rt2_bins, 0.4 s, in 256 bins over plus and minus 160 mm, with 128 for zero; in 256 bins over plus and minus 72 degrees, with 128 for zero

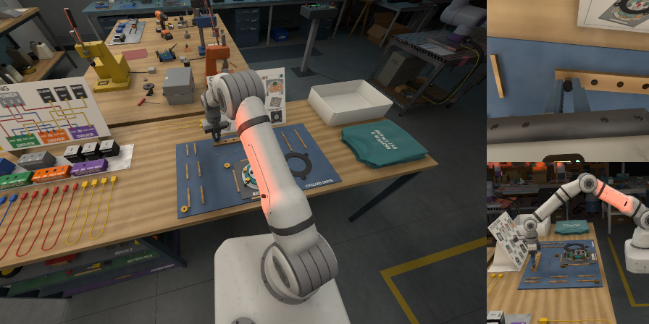R 679 203 51, 0 0 -100, 30 -95 0, 13. Base. Head -6 52. Camera -1 142 708, 61 -7 -79, -11 -99 0

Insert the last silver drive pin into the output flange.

0 128 128 141 128 128 128 254 128 128 128 128 128
